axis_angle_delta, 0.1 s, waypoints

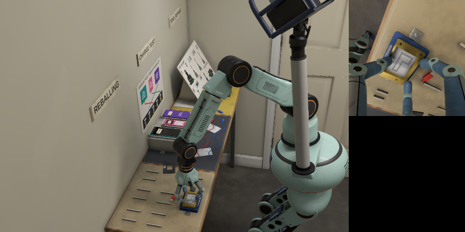R 317 410 820, 0 0 -100, 98 17 0, 57, tips 0 -39 147, 29 20 147, -30 20 146. Base. Camera -209 1445 1958, 40 -74 -54, -90 -44 -6

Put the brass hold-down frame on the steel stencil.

position: 0.0 0.0 0.1; rotation: -0.82 -0.24 -0.52 0.7; gripper: 6.9; thumb: 0.0 -0.5 0.0; index: 0.9 0.2 0.0; middle: -0.9 0.2 0.0
base: 0.0 0.0 0.0
